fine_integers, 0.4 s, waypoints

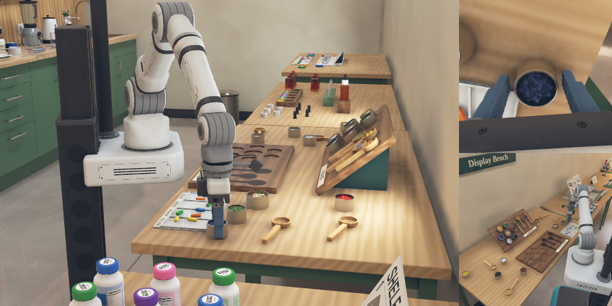R 209 -613 24, 0 -1 -100, -6 -100 1, 62. Base. Camera 57 -1883 541, 13 96 -26, 99 -14 -1
20866,-61300,2418,31301,-886,-52,6164,0,0,0

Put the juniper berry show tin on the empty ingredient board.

20890,-61309,2393,31302,-886,-53,4164,0,0,-1
